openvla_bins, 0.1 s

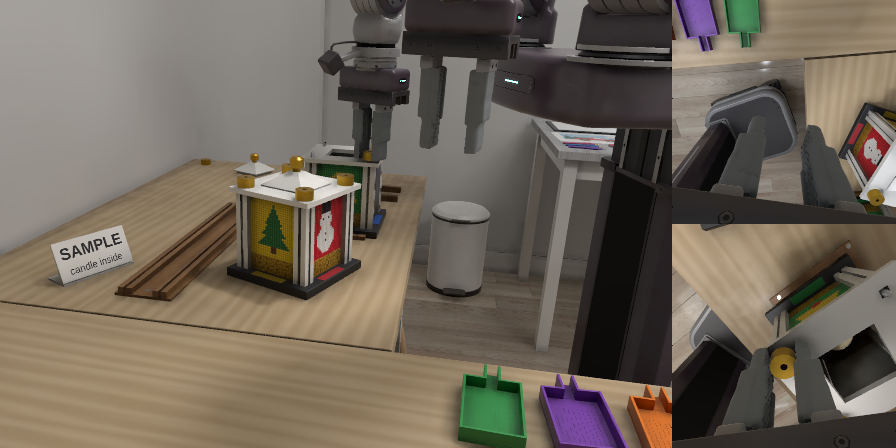R 52 -111 906, -3 95 32, -80 -21 56, 21. L 109 -83 565, -4 95 32, -90 -17 41, 32. Base. Camera 314, 3 -95 -32

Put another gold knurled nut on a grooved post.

128 128 128 129 87 114 83 128 128 128 128 128 128 86 128 128 128
